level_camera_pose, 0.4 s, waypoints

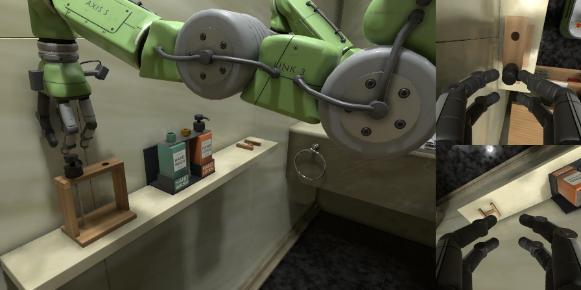R 127 151 888, -23 95 23, -88 -10 -47, 29, tips 18 -23 147, 18 23 147, -18 22 147, -18 -22 146. L -283 179 512, -12 99 7, 81 14 -57, 24, tips 18 20 146, 18 -20 147, -18 -20 147, -18 20 147. Base. Camera 386, 0 35 94, 100 1 0
R532538472477595523412490453029t500500500i500500500m500500500r500500500 L429545378488599507581514443024t500500500i500500500m500500500r500500500 B500500500

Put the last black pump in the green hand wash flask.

Rm500499499 L429558378498600501582502443024i500501500m500501500
